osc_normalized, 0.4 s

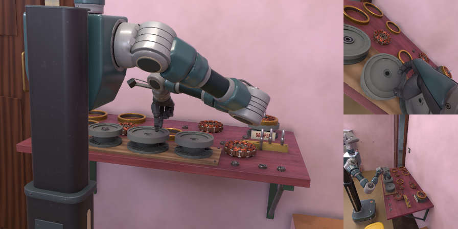R 468 -64 103, 0 1 -100, 98 18 0, 40, tips 15 19 125, 24 75 125, 7 75 125, -10 40 66, -21 39 60. Base. Camera -814 -447 478, 94 24 -24, 26 -96 4

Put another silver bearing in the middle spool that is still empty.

[-0.013, -0.599, -0.003, -0.001, 0.004, -0.213, 0.16, 0.000, 0.000, 0.000, 0.000, 0.000, 0.000, 0.000, 0.000, 0.000, 0.000, 0.000, 0.000, 0.000, 0.000, 0.000, 0.000, 0.000, 0.000]
